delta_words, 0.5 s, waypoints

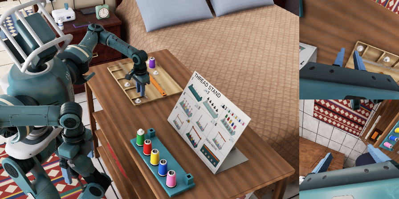R -222 850 783, 0 100 0, 43 0 90, 110. L -51 1100 1536, 0 100 1, -55 -1 84, 28. Base. Camera 1220, 0 60 80, 100 0 0

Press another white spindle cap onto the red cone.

R down 1 L left 67 down 22 away 184 cw 1
